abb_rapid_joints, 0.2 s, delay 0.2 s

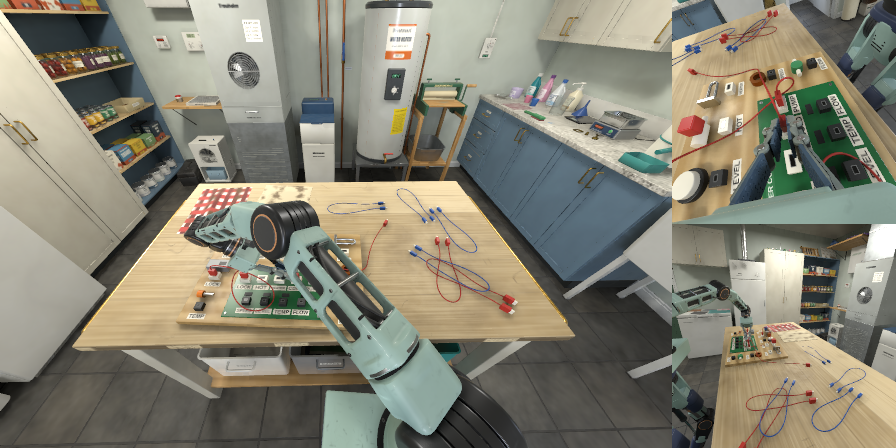R joints -42 69 25 58 -47 105 -21, 417 314 70, 1 -76 -64, -100 -3 1, 11. Torso joints 415. Base. Camera 3 140 677, 73 5 -68, 6 -100 0
MoveAbsJ [-42.3,69.2,25.3,57.7,-46.5,104.9,-21.3], vmax, fine, tool0;
g_MoveTo 10.7;
Set_torso [415.1];
Set_base [0.0,0.0,0.0];

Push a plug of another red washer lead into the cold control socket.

g_MoveTo 22.9;
Set_base [0.0,0.1,0.0];
